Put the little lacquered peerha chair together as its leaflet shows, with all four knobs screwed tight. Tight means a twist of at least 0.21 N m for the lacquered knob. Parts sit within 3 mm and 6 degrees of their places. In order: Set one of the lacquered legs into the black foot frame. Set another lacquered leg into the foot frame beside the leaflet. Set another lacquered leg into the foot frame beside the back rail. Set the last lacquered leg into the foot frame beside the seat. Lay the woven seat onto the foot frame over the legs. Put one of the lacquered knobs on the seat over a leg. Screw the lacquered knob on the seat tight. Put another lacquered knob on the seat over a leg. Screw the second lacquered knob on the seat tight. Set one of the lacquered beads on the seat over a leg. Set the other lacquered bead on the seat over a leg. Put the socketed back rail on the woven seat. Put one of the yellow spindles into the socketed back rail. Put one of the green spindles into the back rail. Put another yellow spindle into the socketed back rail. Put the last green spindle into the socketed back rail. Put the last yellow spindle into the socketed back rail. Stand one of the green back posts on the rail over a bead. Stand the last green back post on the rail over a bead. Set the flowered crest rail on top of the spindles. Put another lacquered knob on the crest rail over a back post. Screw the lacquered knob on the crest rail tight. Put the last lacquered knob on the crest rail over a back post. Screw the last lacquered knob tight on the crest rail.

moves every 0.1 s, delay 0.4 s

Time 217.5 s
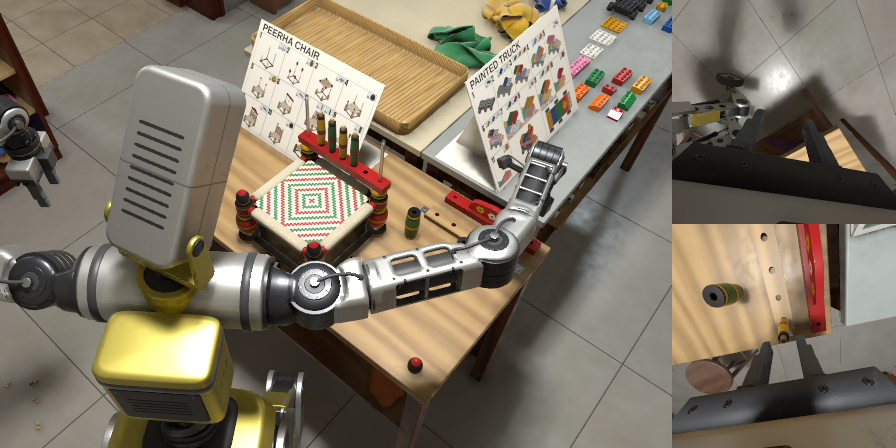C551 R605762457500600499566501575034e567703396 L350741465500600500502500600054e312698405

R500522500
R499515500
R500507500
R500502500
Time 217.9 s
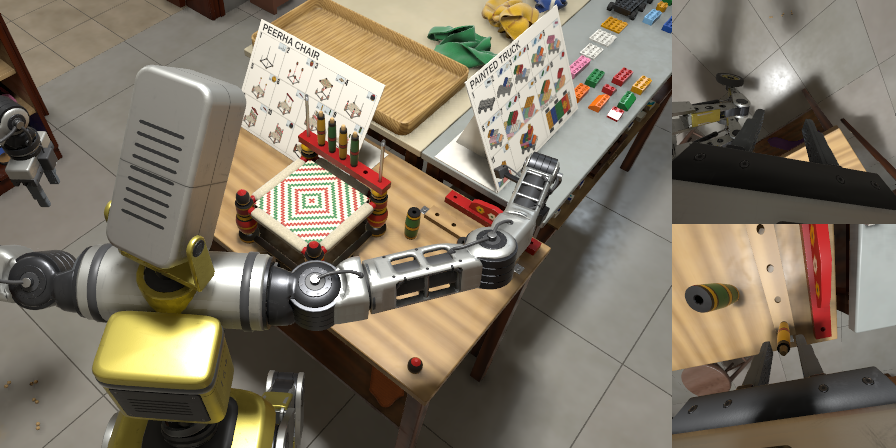C551 R605773457500600499566501575034e567705397 L350741465500600500502500600054e312698405

R500500500
hold
R500500500500500500466
hold
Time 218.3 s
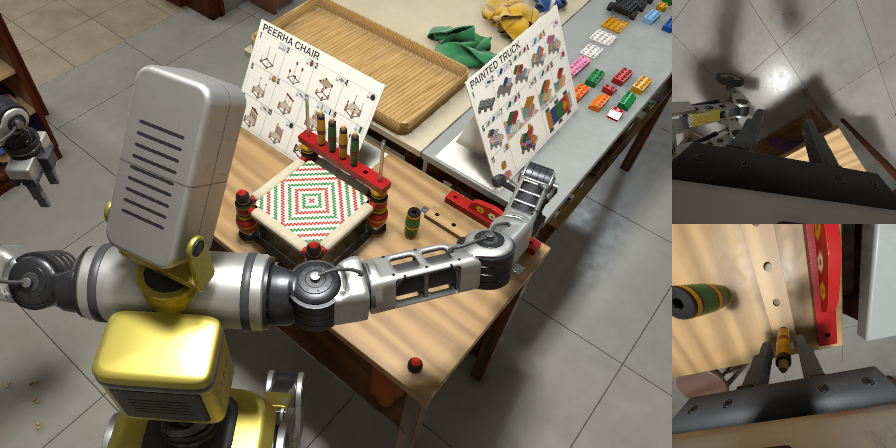C551 R604777457500600500566500575034e567706398 L350741465500600500502500600054e312698405

hold
hold
R500498500
R500489500
R500476500
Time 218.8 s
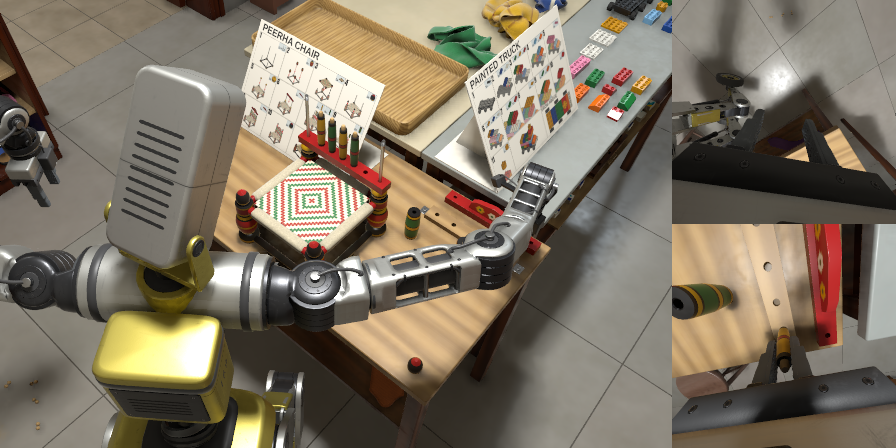C551 R604777457500600500566500575018e567706398 L350741465500600500502500600054e312698405

R500462500
R499453501
R494450506e498484501
R487452512e498485508
R477458520e496487512
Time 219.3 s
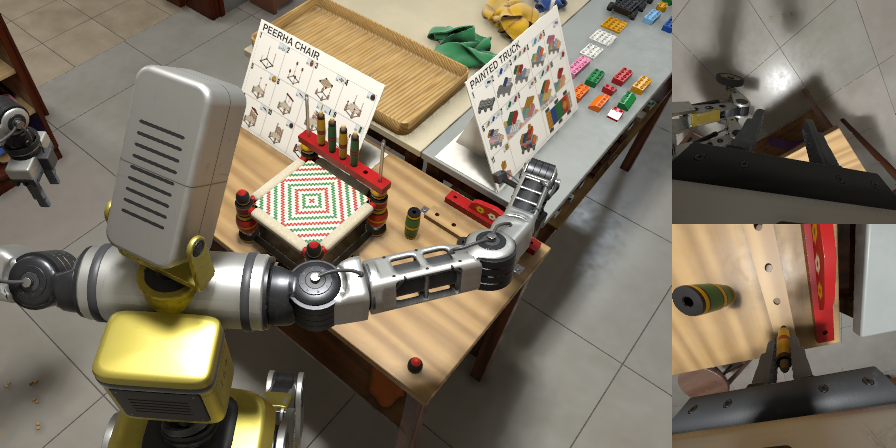C551 R604770457500600500566500575018e567704396 L350741465500600500502500600054e312698405

R470467525
R465473530
R463477532
R461479532
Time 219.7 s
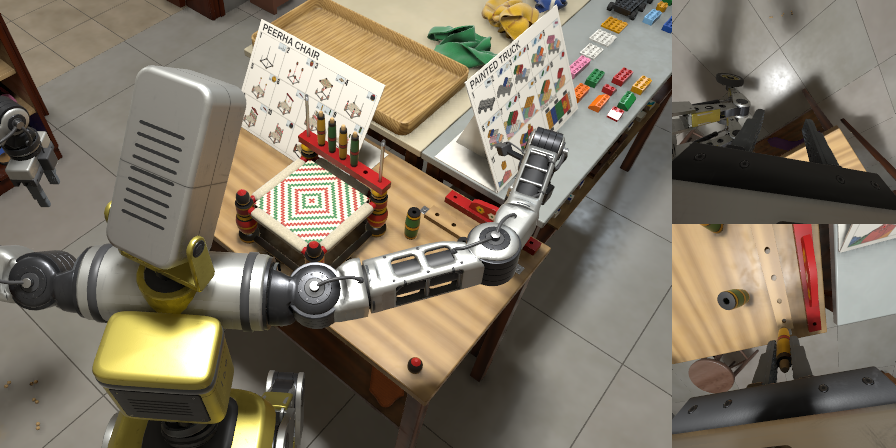C551 R601750461500600500566500575018e566699398 L350741465500600500502500600054e312698405

R459479530
R458479526
R456479522e489488518
R455478518500501500500e489487515
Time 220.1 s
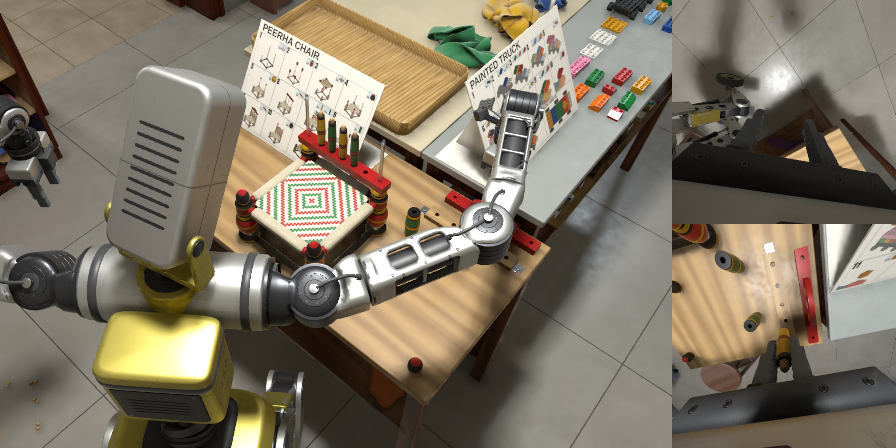C551 R586738473500600500566500575018e563694407 L350741465500600500502500600054e312698405

R453478515e488485514
R452479510
R451479506
R451479502
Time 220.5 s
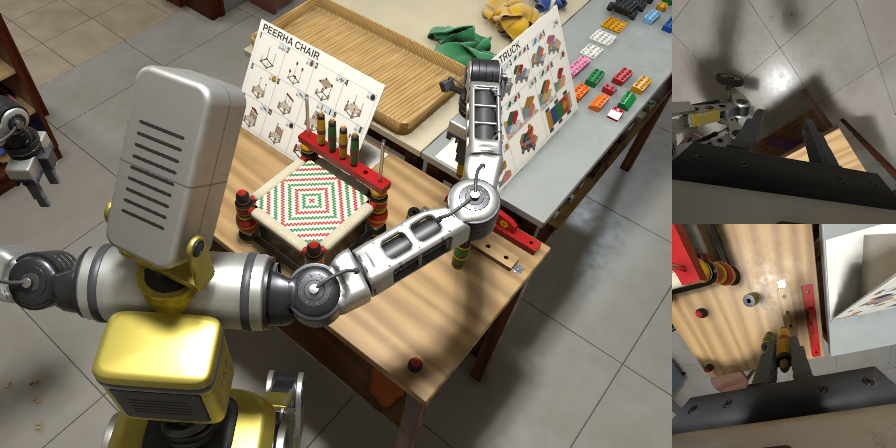C551 R568729484500600500566500575018e558689415 L350740465500600500502500600054e312698405

R450480500
R449483499
R450490499e489490509
R459509499e494497505
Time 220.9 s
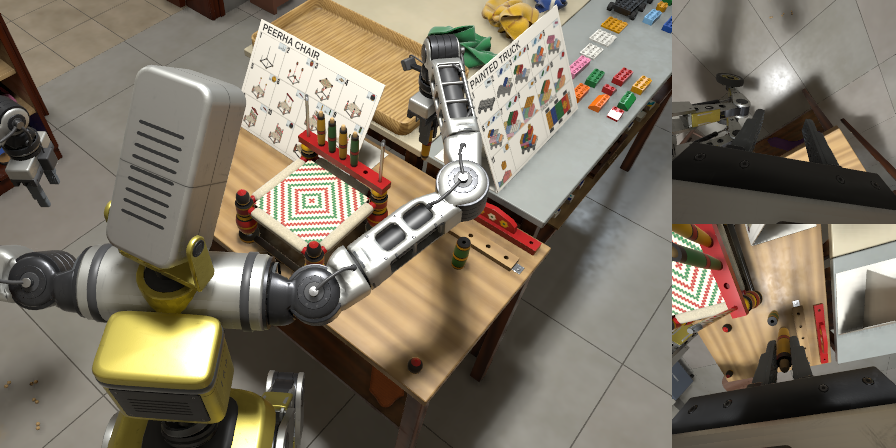C551 R547720488500600500567500574018e554684420 L350741465500600500502500600054e312698405

R470527499
R484532499
R495525500500500501500
R500513499
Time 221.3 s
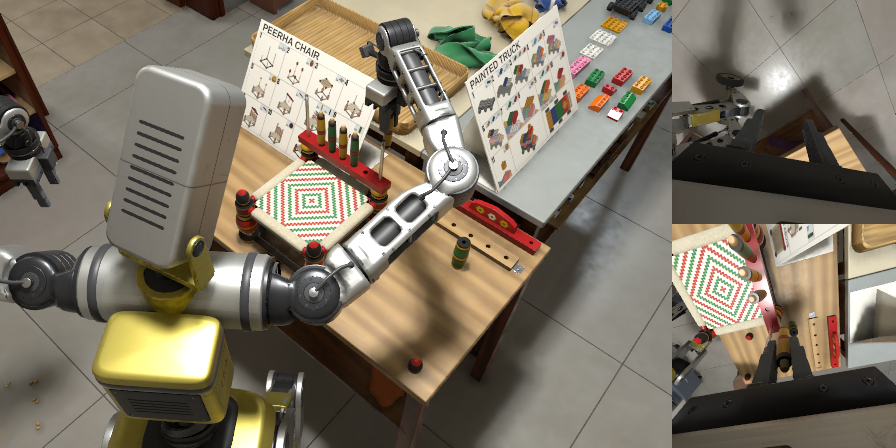C551 R526715488501600500567499574018e550681423 L350741465500600500502500600054e312698405

R500505500
hold
hold
hold
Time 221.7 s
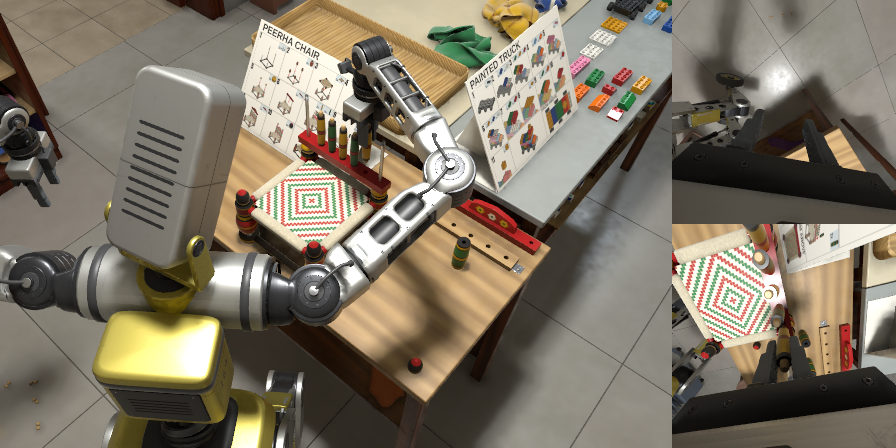C551 R520726487500600500567500574018e551685424 L350741465500600500502500600054e312698405

R501506499
R501512498501500499500
R501513498
R500510499
R500508500
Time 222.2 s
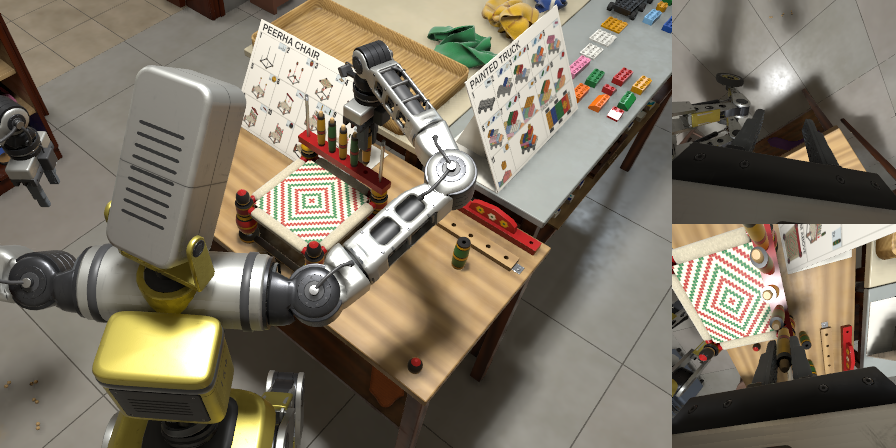C551 R520727487500600500567500574018e551686424 L350741465500600500502500600054e312698405

R500507500
R500507500
R500507500
R500505500
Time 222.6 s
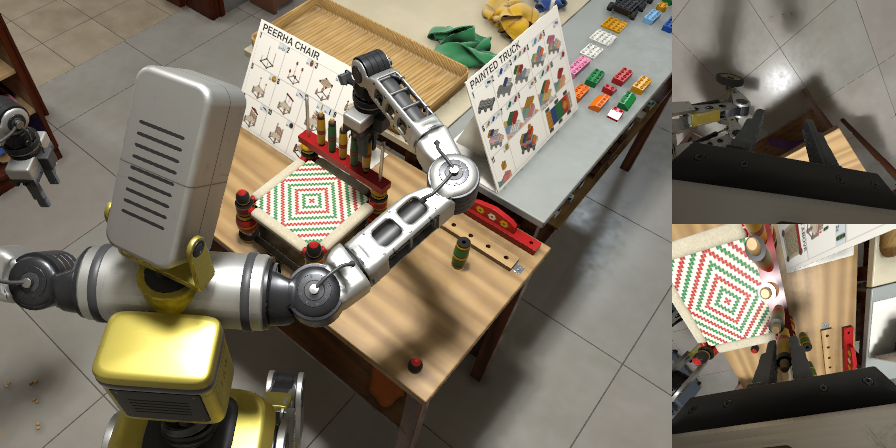C551 R520732487501600501567499574018e552688423 L350741465500600500502500600054e312698405

hold
hold
R500500500500500500534
hold
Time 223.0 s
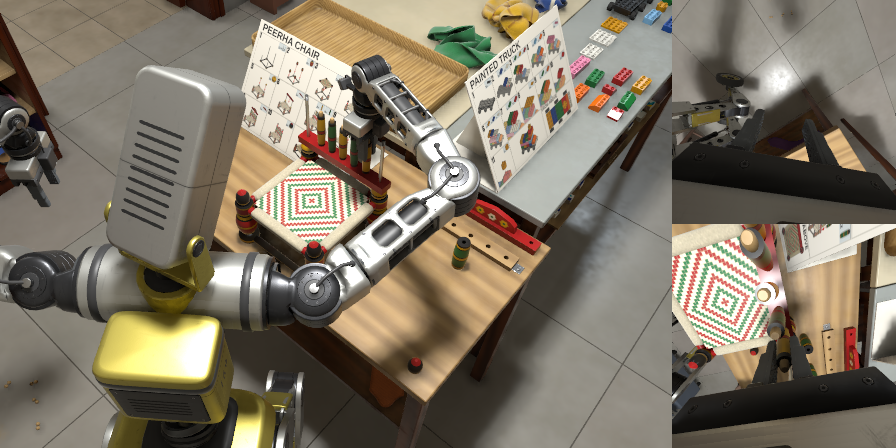C551 R520735487501600501567499574018e553689423 L350741465500600500502500600054e312698405

hold
hold
R500498500
R501488500
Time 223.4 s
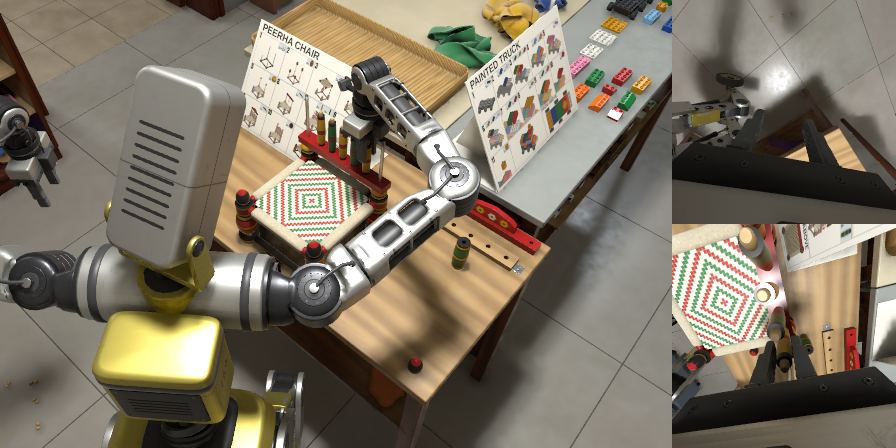C551 R520735487501600501567499574052e553689423 L350741465500600500502500600054e312698405

R503475499501500501500
R508462497502500502500e501485492
R514453495503500504500
R523454491504500505500
R531466488505499505500
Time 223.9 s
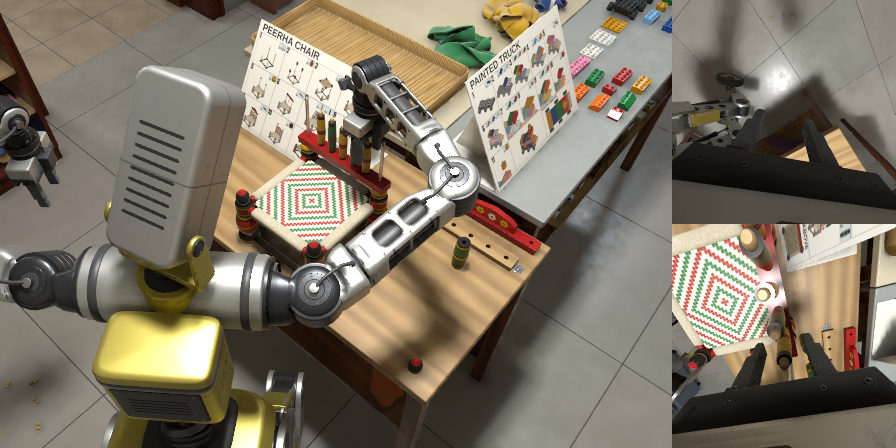C551 R520731487501600501567499574052e552687423 L350741465500600500502500600054e312698405

R536493487505499505500
R536521487504500505500
R530541489504500505500
R522549492504500505500
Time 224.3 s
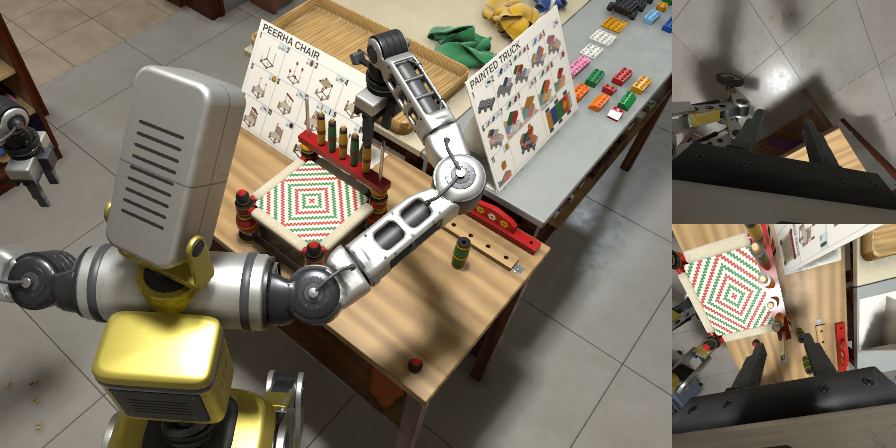C551 R528713484495600506567499574052e556683416 L350741465500600500502500600054e312698405

R516552495504500505500e513522473
R513553496504500505500e510519476
R512554496504500505500e507516480
R512554496504500505500
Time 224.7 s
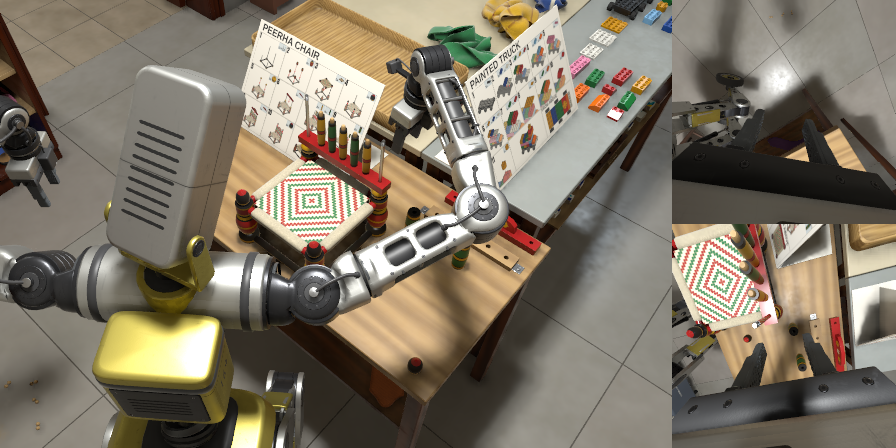C551 R542723479487598513567499575052e564693404 L350741465500600500502500600054e312698405

R511552496504500504500
R510550496503500504500
R507540498502500503500
R504527499502500502500
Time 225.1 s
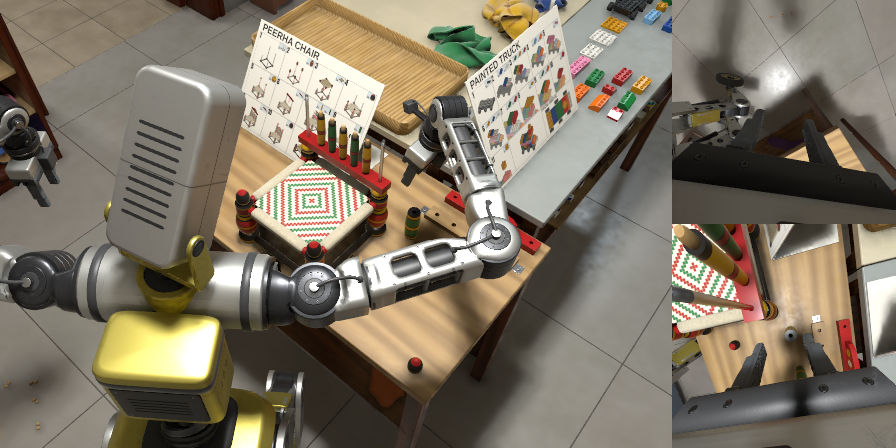C551 R547746477480596518567500575052e567700395 L350741464500600500502500600054e312699405

R501513500
hold
hold
hold
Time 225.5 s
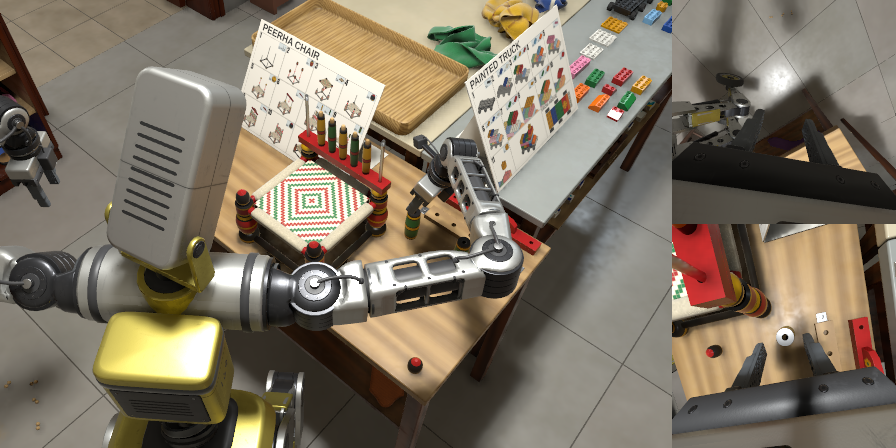C551 R551765476475594522566500575052e568705392 L350741465500600500502500600054e312699405

R500500500
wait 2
R499510501
R497521502
R496527502499501500500
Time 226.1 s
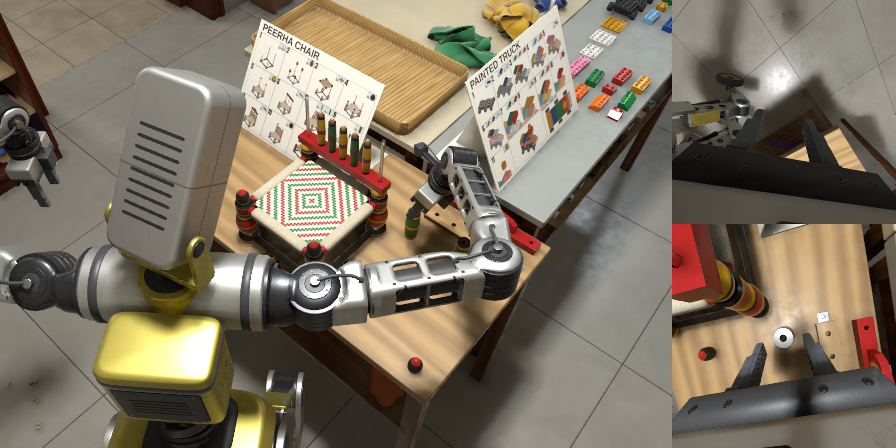C551 R551767476474594523566500575052e568705392 L350741465500600500502500600054e312699405

R496527502
R498522502500500500500
R499515502
R499507501
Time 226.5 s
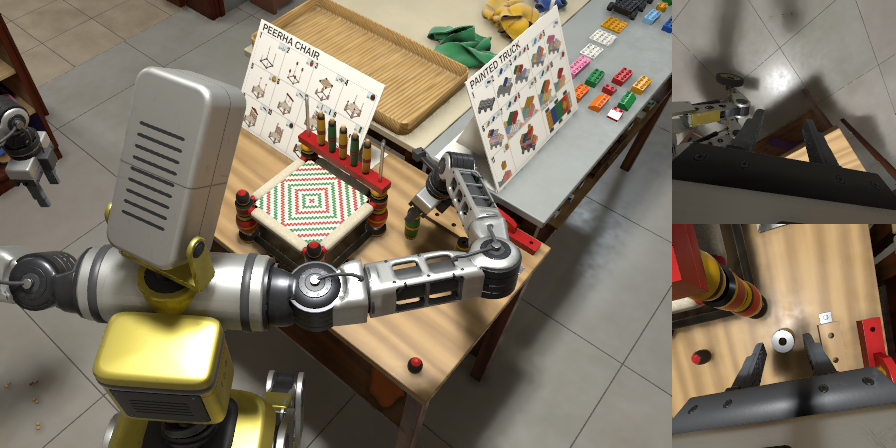C551 R550774476475594523567500574052e568706394 L350741465500600500502500600054e312699405

hold
hold
hold
R500499500500500500473
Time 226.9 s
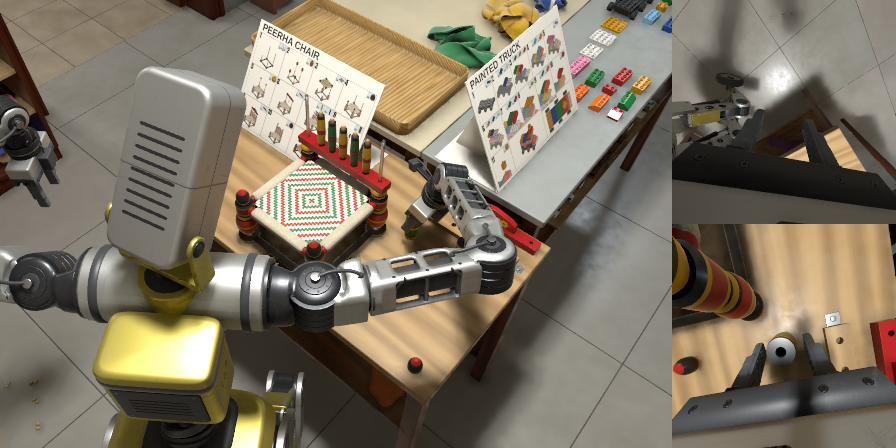C551 R549781477474594522567500575052e567707396 L350741465500600500502500600054e312699405

hold
R500500500
hold
R500494500
R500483500
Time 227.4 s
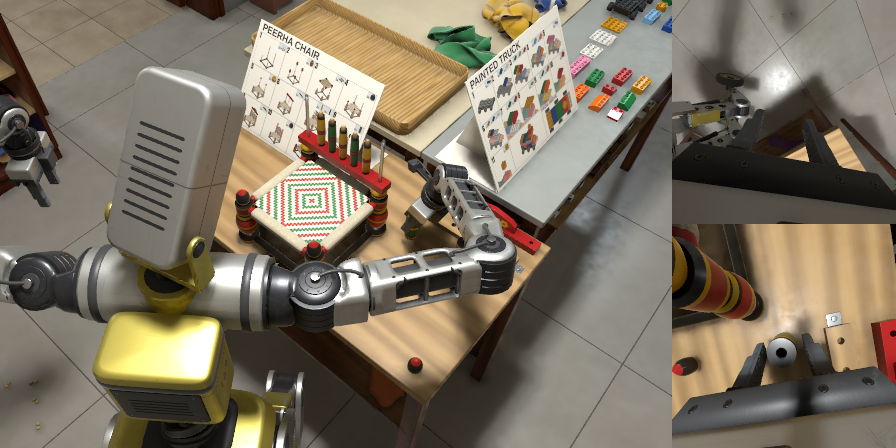C551 R549781477475594523567500574034e567707396 L350741465500600500502500600054e312699405

R499468501
R497456501e500490494
R496448501e500488496
R496446500
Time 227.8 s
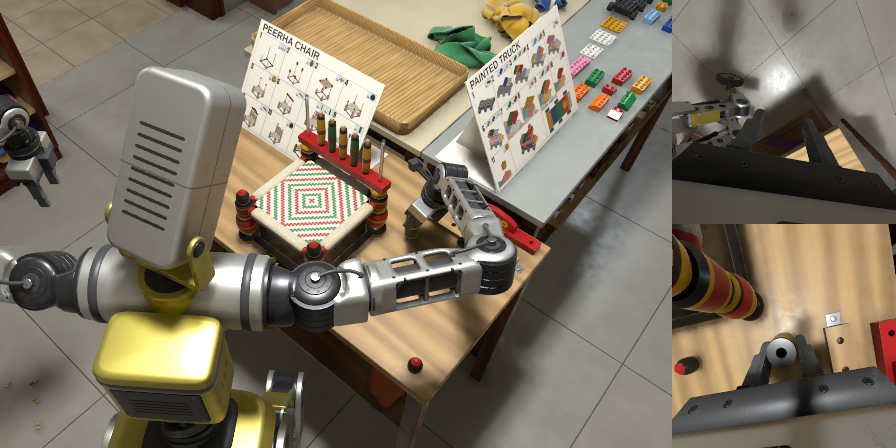C551 R549778477474594523567500574034e567707395 L350741465500600500502500600054e312699405

R496446500
R496446501
R496446501
R496446501
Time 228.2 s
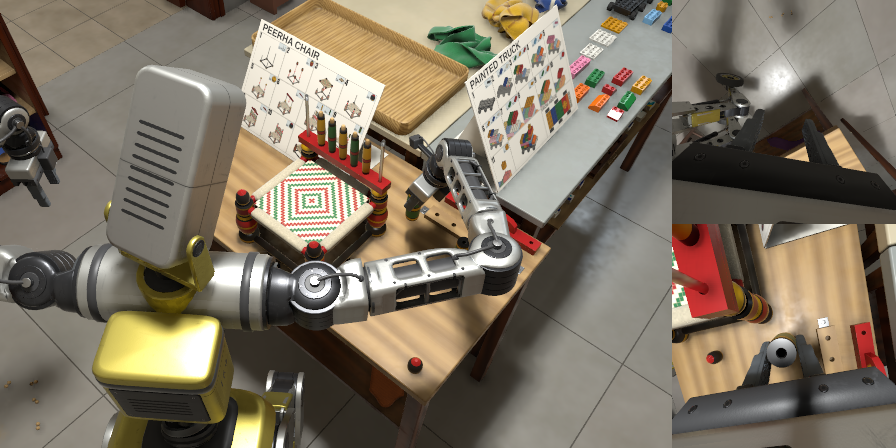C551 R548757477475594523567500574034e568703393 L350741465500600500502500600054e312698405

R495446501
R495446501e495482511
R491447502e493479514
R485448502e491477517
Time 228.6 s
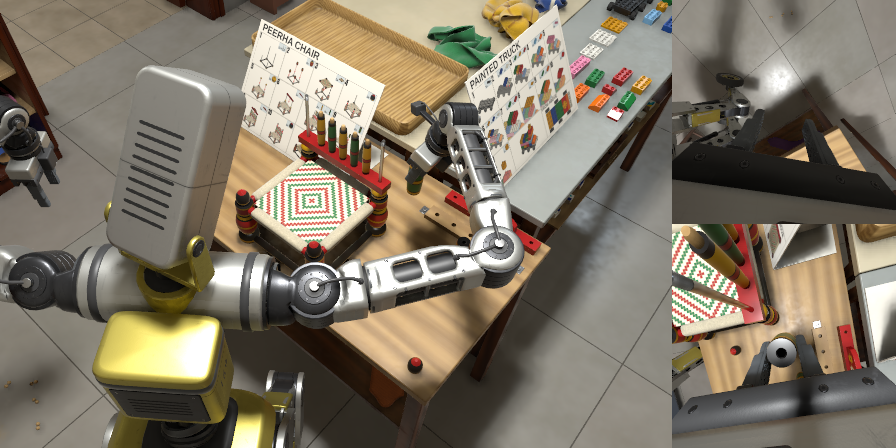C551 R546734477475594523567500574034e567699395 L350741465500600500502500600054e312698405

R477454504
R469462505
R467473505
R472483504
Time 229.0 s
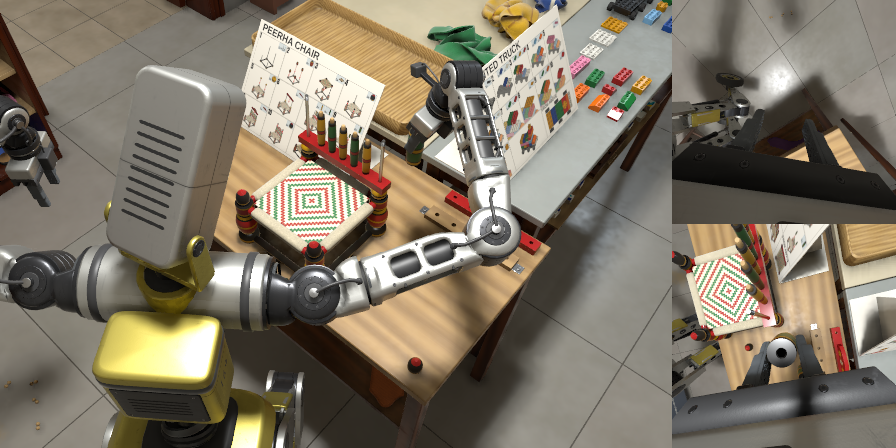C551 R542711478475594523567500574034e564690401 L350741465500600500502500600054e312698405

R482492502
R492498501
hold
hold
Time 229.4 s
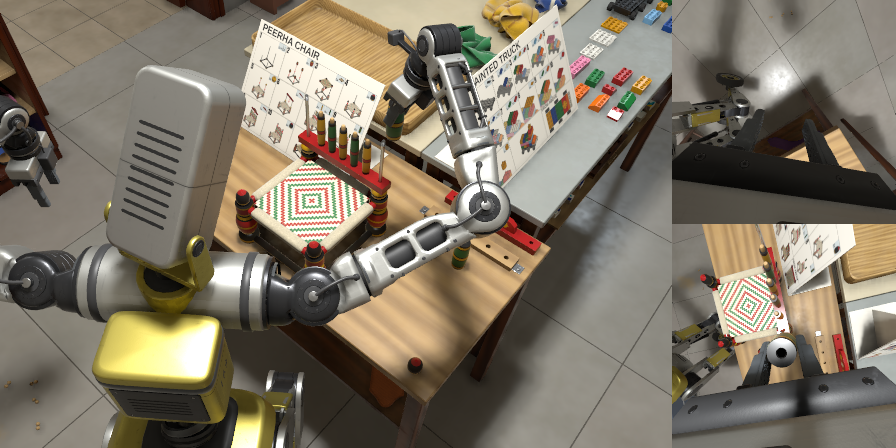C551 R530699480475594522567500574034e560684408 L350741465500600500502500600054e312698405

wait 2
R501508500
R501515500
R501516500
R500512500
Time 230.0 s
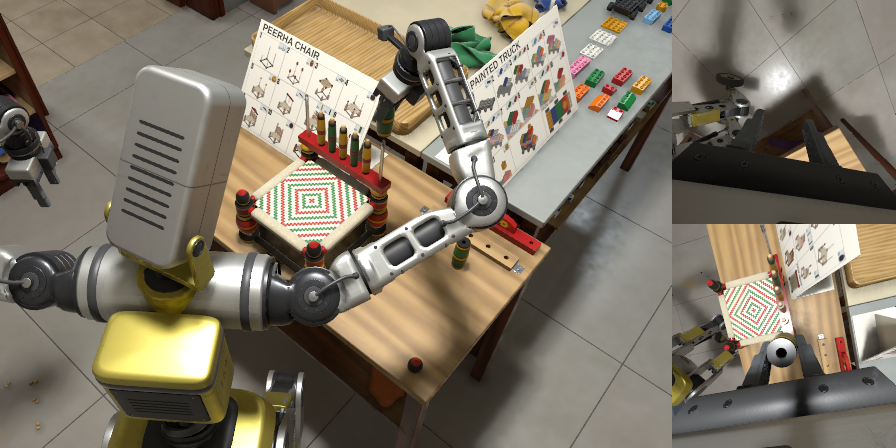C551 R527698480474594523567500574034e559683409 L350741465500600500502500600054e312698405

R500512500
R500515500
R500527500
R500538500e507512489
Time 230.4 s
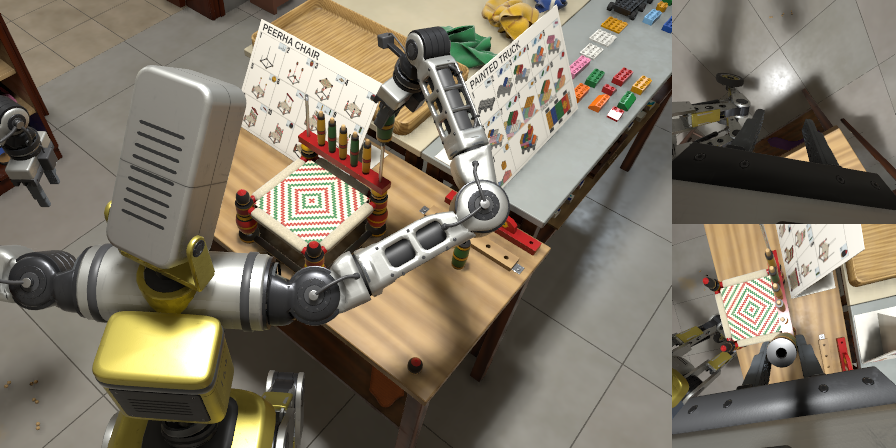C551 R528704480475594523567500574034e561686407 L350741465500600500502500600054e312698405

R500545500
R500544500
R500538500
R500529500
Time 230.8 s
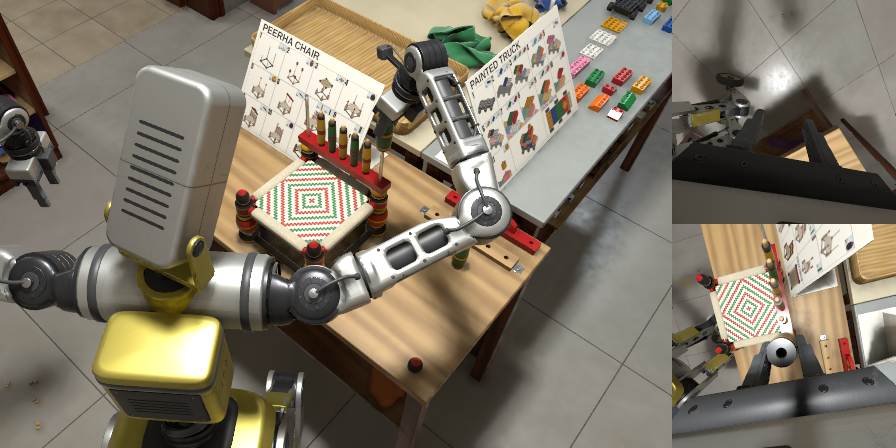C551 R528713480475594522567500574034e563690405 L350741465500600500502500600054e312698405

R500520500
R500513500
R500506500
hold
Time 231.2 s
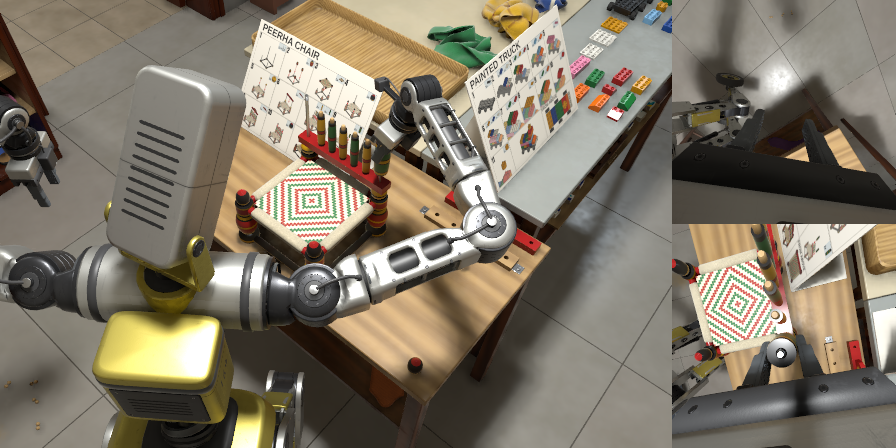C551 R528730480474594523567500574033e565696402 L350741465500600500502500600054e312698405

hold
R501501500500500500519
hold
R500500500
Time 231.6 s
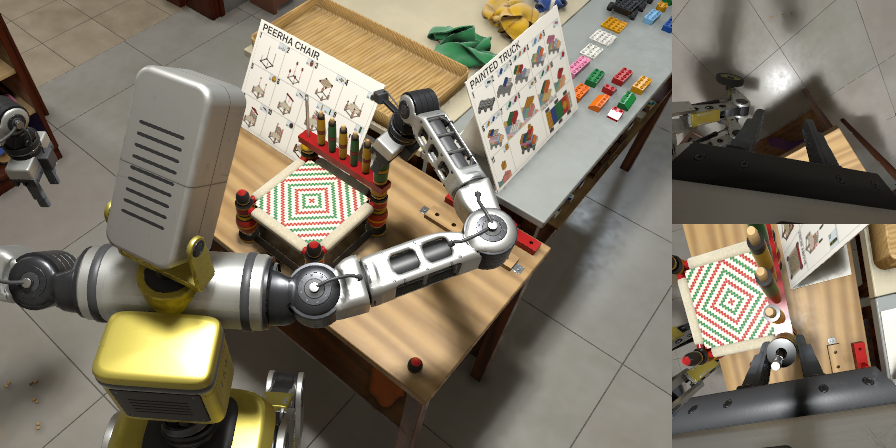C551 R528735480475594523567500574033e565697401 L350741465500600500502500600054e312698405

hold
R503496498500498500500
R510491494500495500500
R521496489500489500500
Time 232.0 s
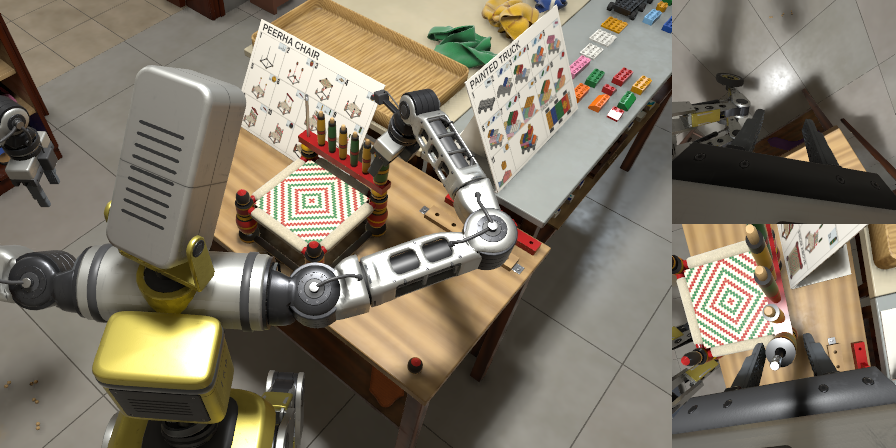C551 R528735480475594523567500574052e565697401 L350741465500600500502500600054e312698405

R532511483500482500500
R539525480500476500500
R542530479500474500500
R542530478500474500500
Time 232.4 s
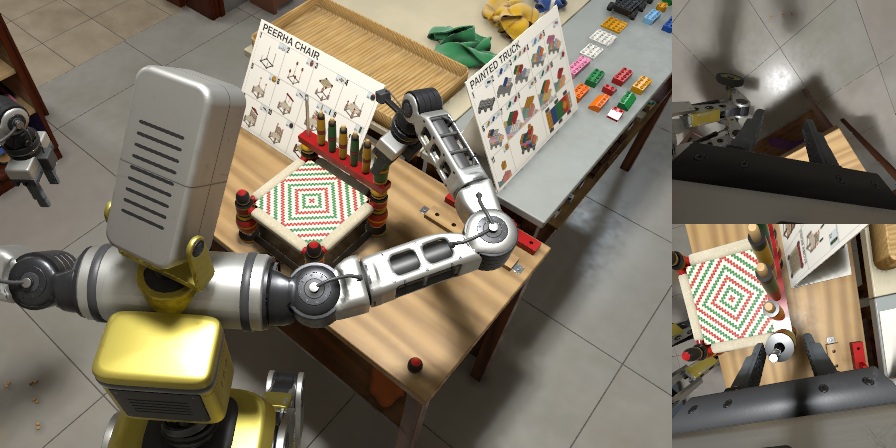C551 R531733479473594521563500578052e566697399 L350741465500600500502500600054e312698405

R543529478500474500500
R543529478500474499500
R543530479500476499500
R542530479500480499500e499502500
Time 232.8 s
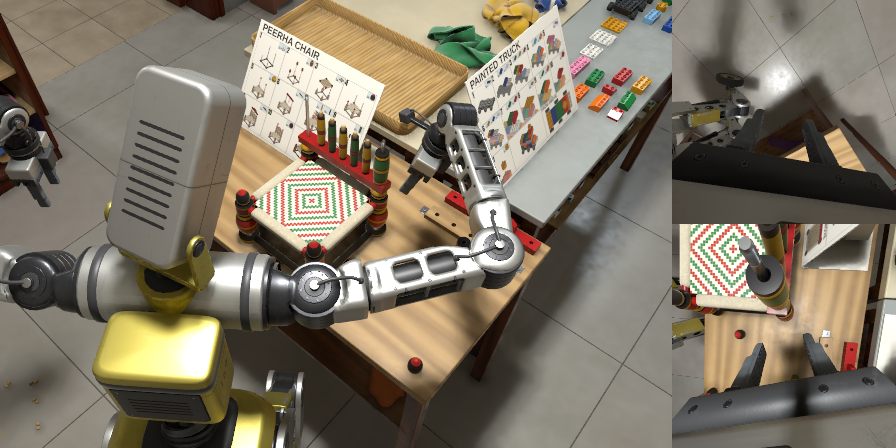C551 R547743470467594511533500594052e568702392 L350741465500600500502500600054e312698405

R541530480500485500500e499502501
R533527484501490500500e499503502
R521523490
R510515495500499499500
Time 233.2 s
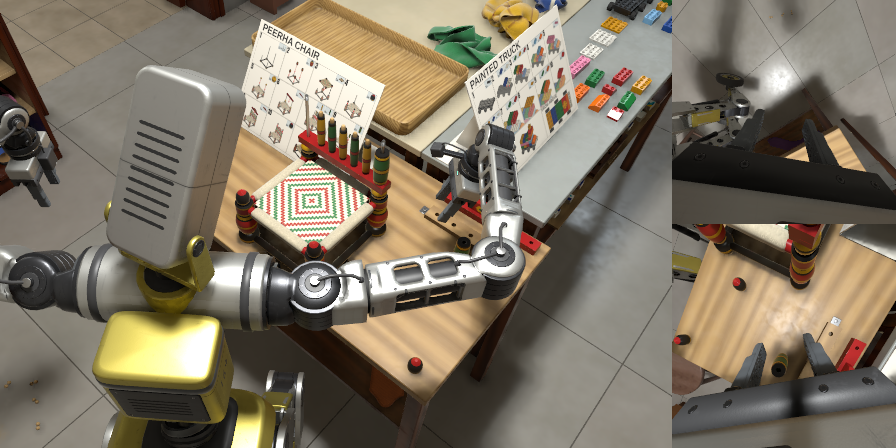C551 R565755461465594499498500600052e568704391 L350741465500600500502500600054e312698404

R504507498
hold
hold
hold
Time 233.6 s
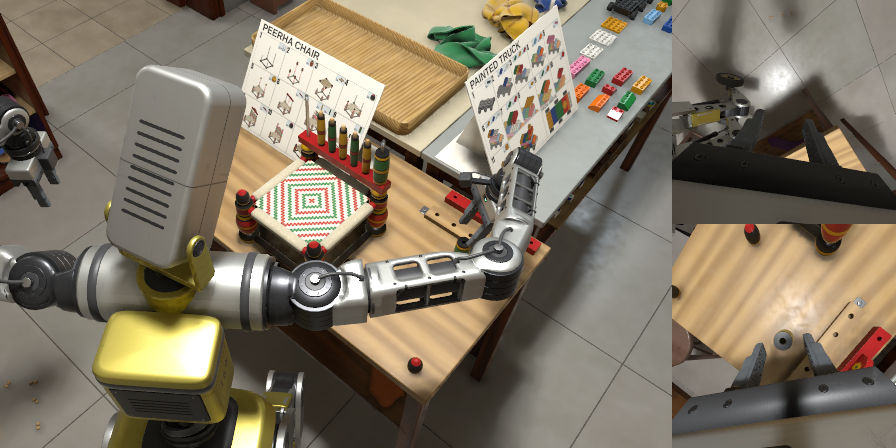C551 R577766455465594495486500599052e568705392 L350741465500600500502500600054e312698404

hold
R498510501
R496520500
R495527500
R496527500
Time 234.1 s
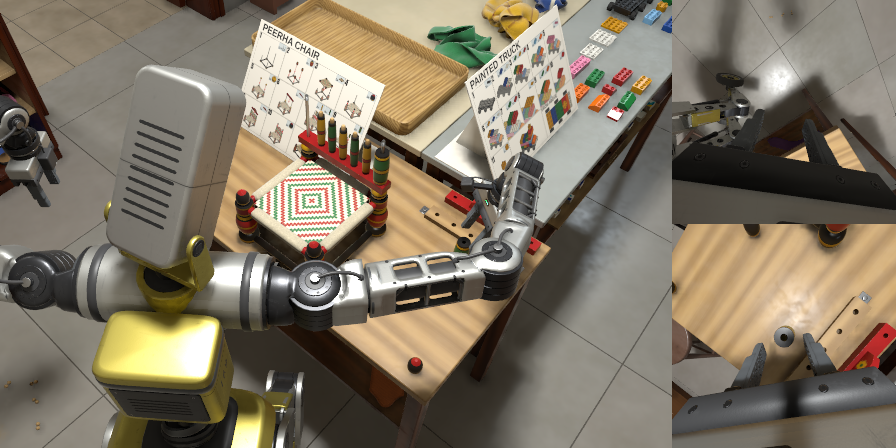C551 R578767455466594495486500599052e568705392 L350741465500600500502500600054e312698405

R497522500
R498514500
R499507500
hold
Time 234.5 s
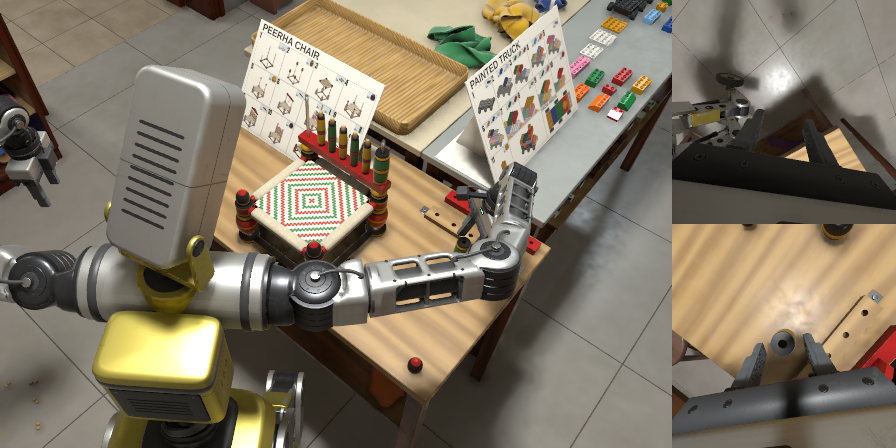C551 R576777455466594495486500599052e568707393 L350741465500600500502500600054e312698405

hold
hold
R500499500500500500472
hold
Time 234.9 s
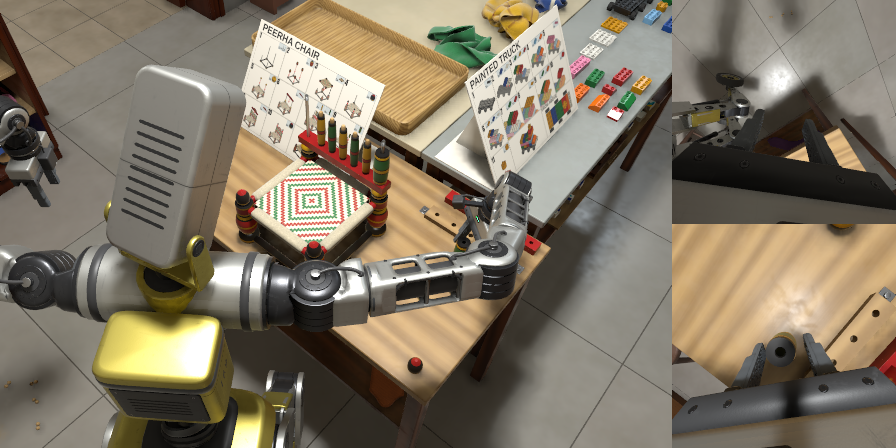C551 R575781455466594495486500599052e568708394 L350741465500600500502500600054e312698405

hold
hold
R498494501
R495483503500501500500
R489470507500504500500
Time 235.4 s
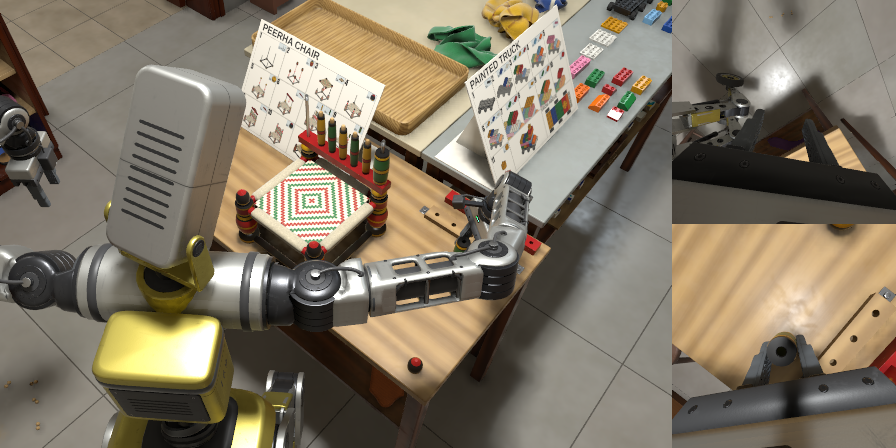C551 R575781455466594495486500599033e568708394 L350741465500600500502500600054e312698405

R482460513500508500500
R476455517500509500500
R473453518500510500500
R472454520500510500500e498489507
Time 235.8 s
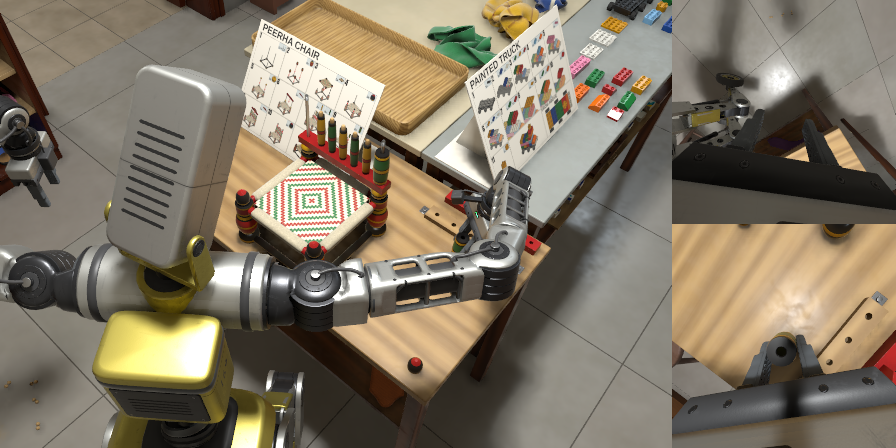C551 R573774456466594496488500599033e568707392 L350741465500600500502500600054e312698405

R472455522500510500500e497488512
R471458525500511501500e496488518
R471461528500511501500e494488522
R471464533500510500500e491486528
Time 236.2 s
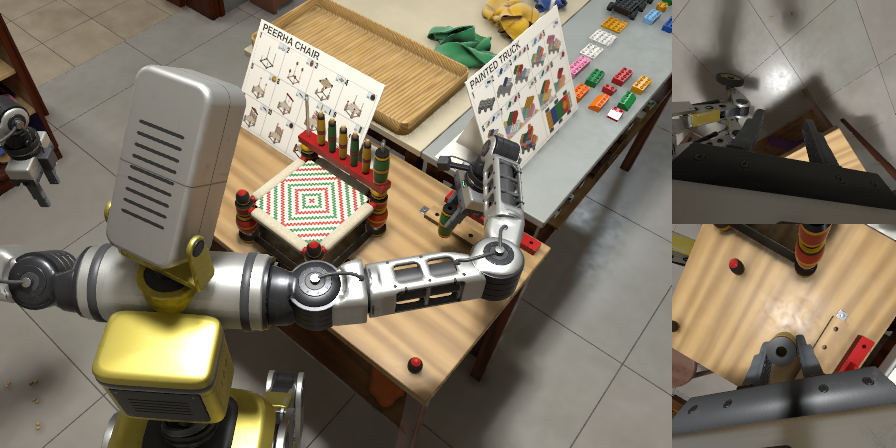C551 R562755464466594501503500600033e568703392 L350741465500600500502500600054e312698405

R472468538500510500500e487485534
R471473541500510500500e483483538
R471475542500510500500
R469475541501510500500
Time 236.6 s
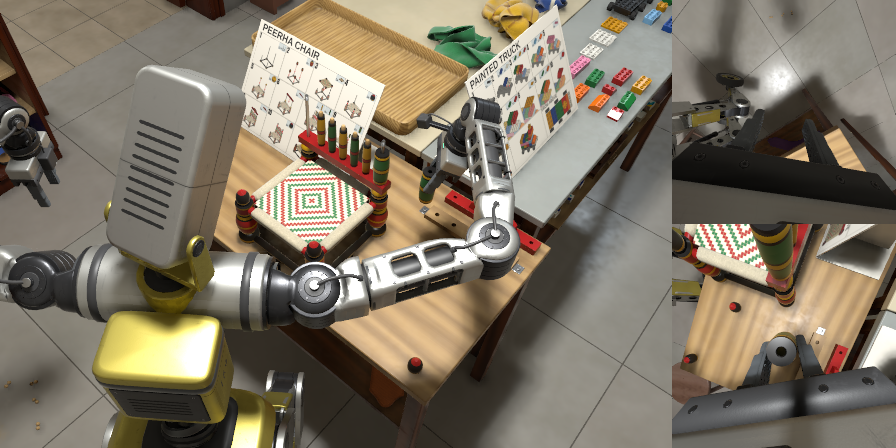C551 R550738476467594506518500598033e565698401 L350740465500600500502500600054e312698405

R467475539501510500500
R463475535500510500500
R460475531500510500500
R457475527501510500500
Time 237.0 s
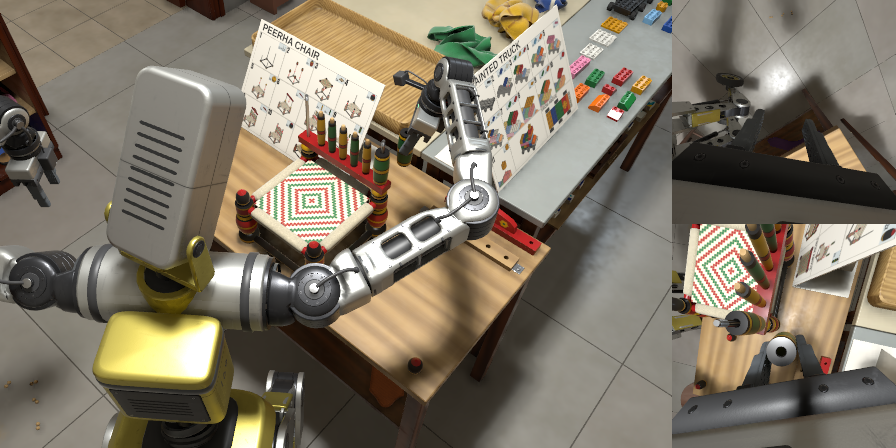C551 R538726493468594511533500595033e557691417 L350741465500600500502500600054e312699405

R455475522501511500500e473482520
R452475518501510500500e472480518
R451475514500510500500
R451476512500510500500
